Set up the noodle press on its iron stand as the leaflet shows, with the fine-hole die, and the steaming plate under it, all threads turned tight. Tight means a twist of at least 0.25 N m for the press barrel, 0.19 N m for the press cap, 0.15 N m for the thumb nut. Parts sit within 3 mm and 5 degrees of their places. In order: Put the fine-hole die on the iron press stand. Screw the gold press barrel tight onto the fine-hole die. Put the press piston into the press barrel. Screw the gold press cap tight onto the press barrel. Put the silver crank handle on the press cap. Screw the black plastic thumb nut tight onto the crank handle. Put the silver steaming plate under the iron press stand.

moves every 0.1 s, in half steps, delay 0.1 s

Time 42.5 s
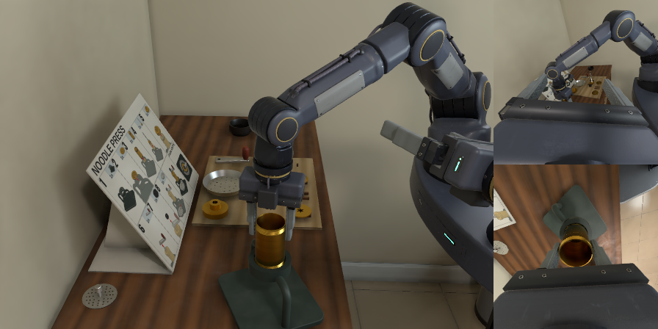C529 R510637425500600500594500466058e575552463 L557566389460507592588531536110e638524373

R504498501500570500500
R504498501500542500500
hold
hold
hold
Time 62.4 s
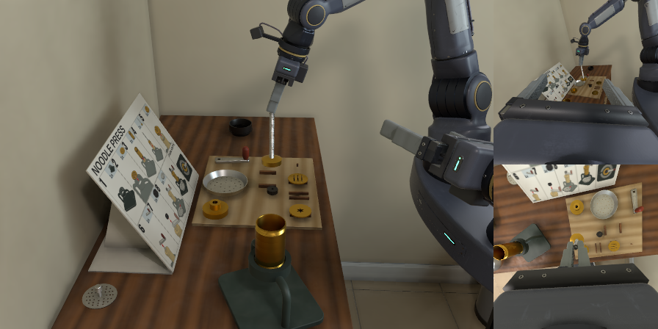C529 R512603496470595497510507599008e600520523 L557566389460507592588531536110e638524373

R497446390497476501500
R497448388497474503500
R497452388497476503500
R500458387497478503500
R501464385497478503500
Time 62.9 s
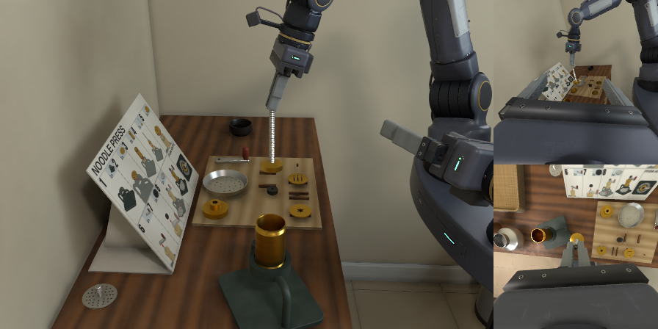C529 R511589464470595488487508599008e594521513 L557566389460507592588531536110e638524373

R500472380498478506500
R501482383500480506500
R502500398504484506500
R502518415511488506500
R501532445509492505500
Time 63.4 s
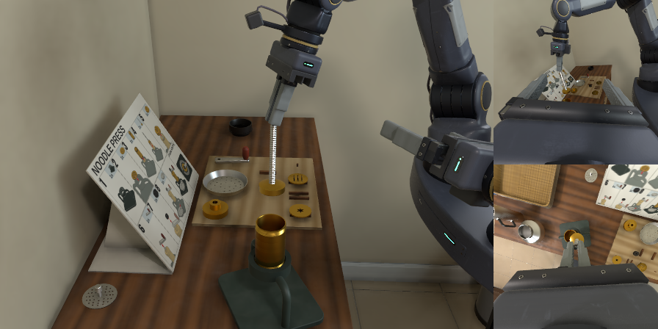C529 R510584433470594484468506595008e586526495 L557566389460507592588531536110e638524373

R502534473505496504500e496512464
R502520494502498501500
hold
hold
hold
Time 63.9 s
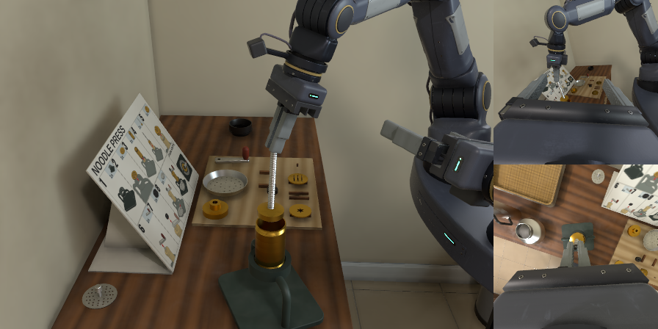C529 R510591424468594487464500593008e585530487 L557566389460507592588531536110e638524373

hold
hold
R502496505
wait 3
R503506503
R503516503
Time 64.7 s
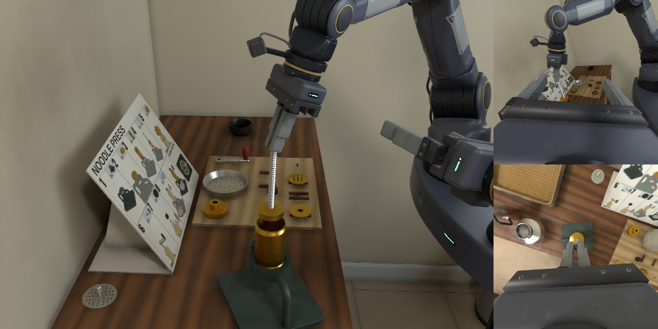C529 R510590424468594487464500593008e585529487 L557566389460507592588531536110e638524373

R501518503501500498500
R503516503
R503514503
R503510503
R501506503
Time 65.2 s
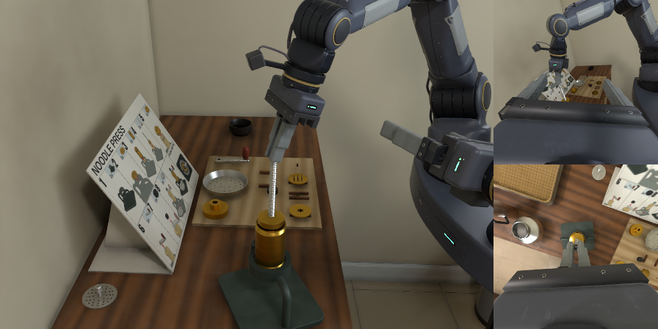C529 R510596425469594488464500593008e584530487 L557566389460507592588531536110e638524373

R503504503
hold
hold
hold
R502524501
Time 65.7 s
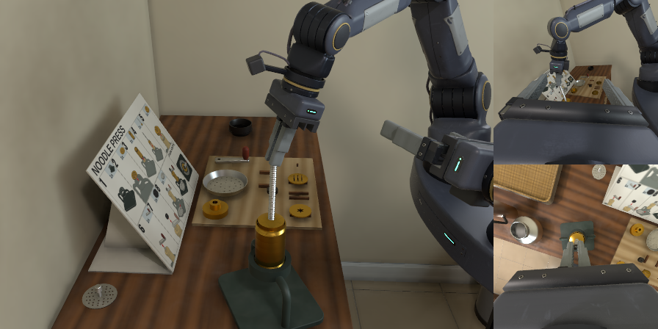C529 R510597425469594488464500593008e584530487 L557566389460507592588531536110e638524373

R502552501
R501570503
R503572503
R503560503
R502546505
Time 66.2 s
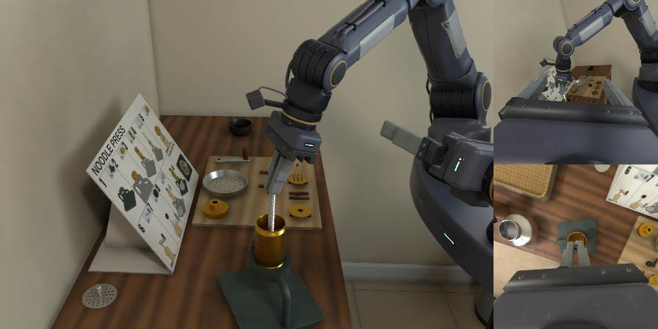C529 R510613424469594488464500593008e582532485 L557566389460507592588531536110e638524373

R502528505
R503514503
R504504501
hold
hold
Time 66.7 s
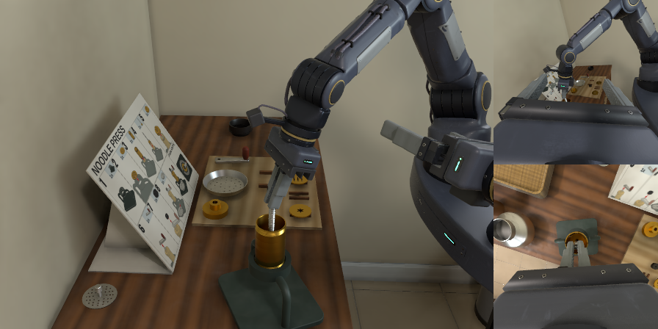C529 R510619424469594488464500593008e580534483 L557566389460507592588531536110e638524373

R501500503500500500516
hold
hold
hold
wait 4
R503478503
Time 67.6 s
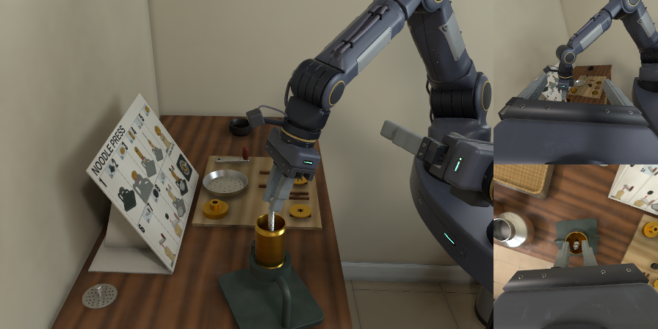C529 R510620424469594488464500593024e580534483 L557566389460507592588531536110e638524373

R499456508
R489438530497492501500
R474438559497482501540
R461464588501476503540
R452498604505474504540
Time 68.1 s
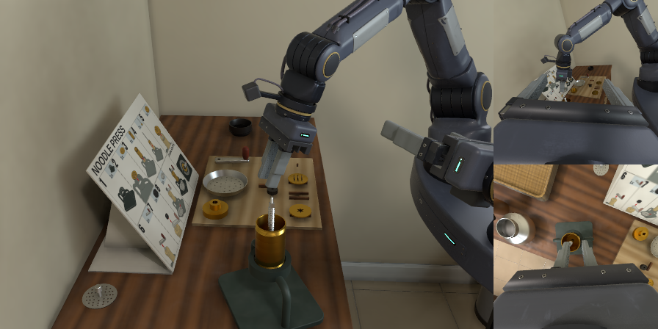C529 R507608431469594485458501591024e581531491 L557566389460507592588531536110e638524373

R450524610512472507540
R450538610518470509540
R456550601519470507540
R456558599519468507531
R457566597519466507500
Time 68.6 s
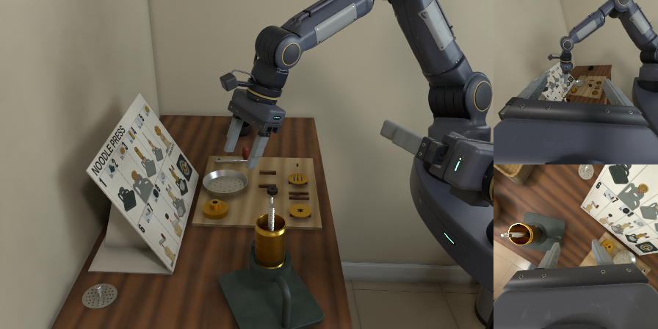C529 R494615459468594488435488575069e575532506 L557566389460507592588531536110e638524373

R459572598519466507500
R464576591519466501500
R468580586520466493500
R471588583517468478500
R477588577515470465500
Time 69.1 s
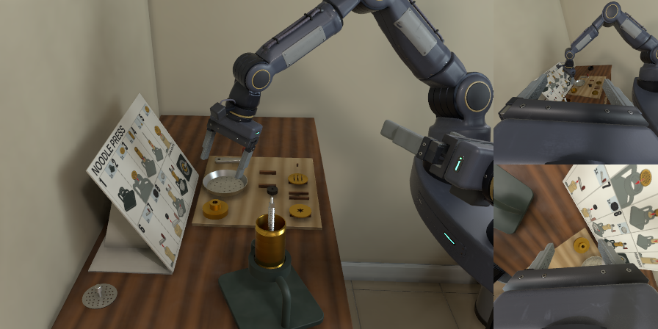C529 R483636485470595494415476547086e564542515 L557566389460507592588531536110e638524373

R484586566511472464500
R490580550508478469500
R495566530505486481500
R498550516503490493500
R500524506
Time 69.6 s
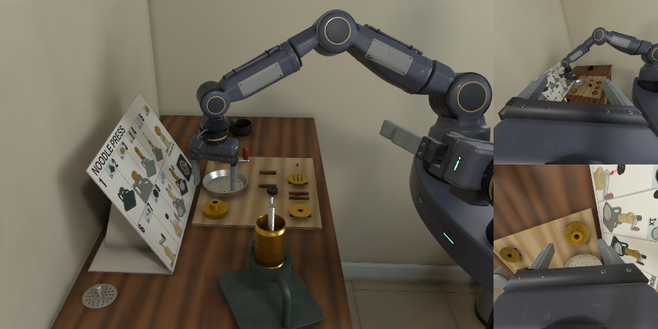C529 R478658500500600500403500525086e548567518 L557566389460507592588531536110e638524373

R501506503500500500500
hold
hold
hold
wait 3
R501500498
